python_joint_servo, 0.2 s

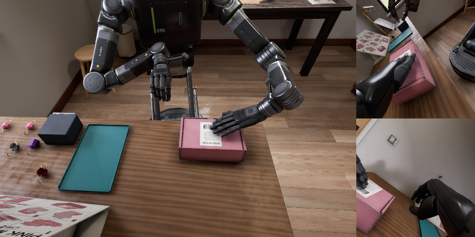R joints 46 23 -83 137 -38 -106 71, 402 -39 947, 71 -2 -71, 71 -1 71, 13, tips 15 33 124, 21 60 125, 4 60 125, -12 61 122, -28 63 110. L joints 52 38 -38 74 92 -91 -73, 500 223 835, -3 -7 -100, 9 99 -7, 28, tips 55 -104 75, 28 -140 100, 5 -154 101, -18 -145 97, -40 -123 85. Torso joints 267. Base. Camera 977 -29 1454, -67 3 -74, 9 100 -4
right.servo_j([0.800, 0.408, -1.444, 2.384, -0.666, -1.842, 1.232])
right.gripper.move(0.013)
right.move_thumb(0.015, 0.033, 0.124)
right.move_index(0.021, 0.060, 0.125)
right.move_middle(0.004, 0.060, 0.125)
right.move_ring(-0.012, 0.061, 0.122)
right.move_little(-0.028, 0.063, 0.110)
left.servo_j([0.908, 0.657, -0.663, 1.289, 1.614, -1.585, -1.279])
left.gripper.move(0.028)
left.move_thumb(0.055, -0.104, 0.075)
left.move_index(0.028, -0.140, 0.100)
left.move_middle(0.005, -0.154, 0.101)
left.move_ring(-0.018, -0.145, 0.097)
left.move_little(-0.040, -0.123, 0.085)
torso.move(0.267)
base.move(0.000, 0.000, 0.000)

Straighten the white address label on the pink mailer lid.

right.servo_j([0.800, 0.407, -1.445, 2.382, -0.666, -1.842, 1.232])
right.move_ring(-0.012, 0.060, 0.122)
left.servo_j([0.903, 0.655, -0.683, 1.289, 1.587, -1.589, -1.285])
left.gripper.move(0.014)
left.move_thumb(0.056, -0.104, 0.075)
left.move_index(0.028, -0.139, 0.101)
left.move_middle(0.009, -0.145, 0.110)
left.move_ring(-0.018, -0.144, 0.098)
